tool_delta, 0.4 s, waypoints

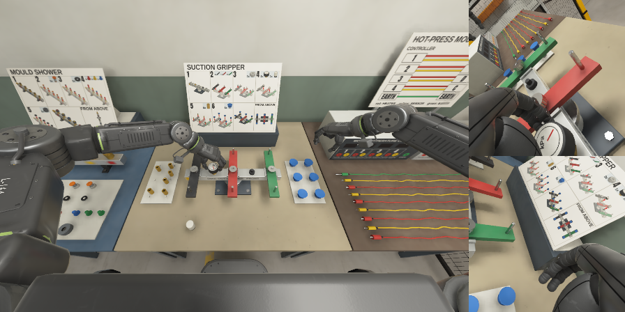R 327 427 380, 0 100 -1, -64 0 76, 40, tips 13 13 105, 20 65 106, 5 65 105, -9 34 55, -18 33 50. L -84 521 346, -3 100 0, -100 -3 4, 40, tips 15 -13 105, 20 -65 105, 5 -66 105, -9 -35 47, -19 -34 44. Base. Head 0 52. Camera 649, 0 79 61, 100 0 0

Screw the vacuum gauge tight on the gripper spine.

R500500500500499498500t500500500i500500500m500500500r500500500l500500500 L503498499502502404505t499503500i500498500m500499500r500501504l500500502 B500500500 E501499
